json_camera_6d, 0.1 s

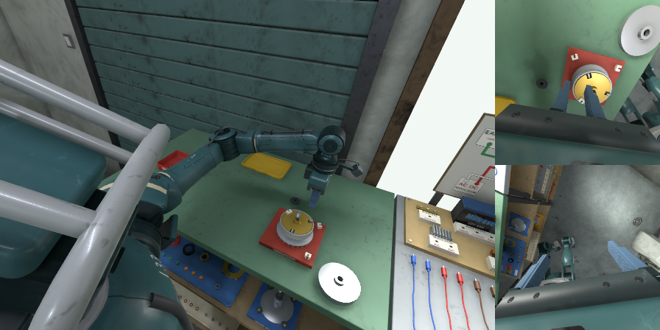R 193 335 82, -4 81 58, 17 58 -80, 110. L 203 107 716, -5 82 58, -47 49 -74, 27. Base. Camera 633, 4 -81 -58
{"right": {"position": [0.193, 0.335, 0.082], "rotation": [0.984, -0.067, 0.166, 0.174, 0.578, -0.797], "gripper": 0.110}, "left": {"position": [0.203, 0.107, 0.716], "rotation": [0.882, 0.306, -0.358, -0.469, 0.490, -0.735], "gripper": 0.027}, "base": [0.000, 0.000, 0.000]}

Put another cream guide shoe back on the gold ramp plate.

{"right": {"position": [0.193, 0.335, 0.082], "rotation": [0.984, -0.066, 0.167, 0.174, 0.578, -0.797], "gripper": 0.110}, "left": {"position": [0.226, 0.116, 0.721], "rotation": [0.942, 0.229, -0.246, -0.333, 0.529, -0.780], "gripper": 0.027}, "base": [0.000, 0.000, 0.000]}
